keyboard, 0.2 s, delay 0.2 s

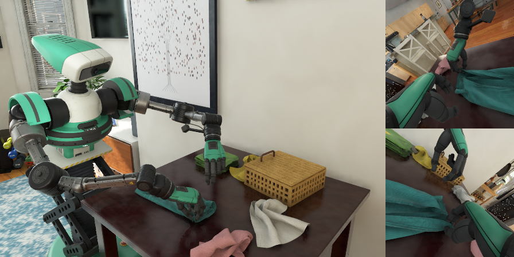R -16 587 848, 20 98 4, 95 -20 25, 0, tips 16 41 123, 23 55 125, 6 55 124, -10 43 56, -22 42 51. L 48 520 978, 0 99 -11, 0 11 99, 36, tips 15 -22 124, 23 -72 125, 6 -72 125, -10 -40 66, -21 -39 60. Camera 1352, -1 32 95, 100 3 0

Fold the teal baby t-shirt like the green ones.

L> a1 f7 s11 e1
